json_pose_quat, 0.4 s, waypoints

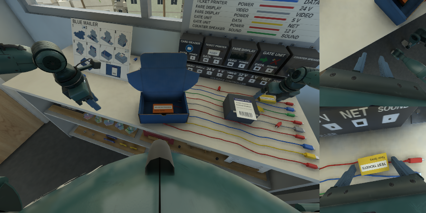R 578 -575 767, 34 -7 -94, -20 -98 1, 103. L 432 249 891, 13 -13 -98, -87 -49 -5, 36. Base. Head 0 50. Camera 106 0 1258, 64 0 -77, 0 -100 0
{"right": {"position": [0.578, -0.575, 0.767], "rotation": [0.021, 0.980, -0.099, 0.174], "gripper": 0.103}, "left": {"position": [0.432, 0.249, 0.891], "rotation": [0.021, 0.859, -0.503, 0.090], "gripper": 0.036}, "base": [0.000, 0.000, 0.000], "head": [0.000, 0.872]}

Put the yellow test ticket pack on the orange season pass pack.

{"right": {"rotation": [0.021, 0.980, -0.099, 0.173], "gripper": 0.069}}
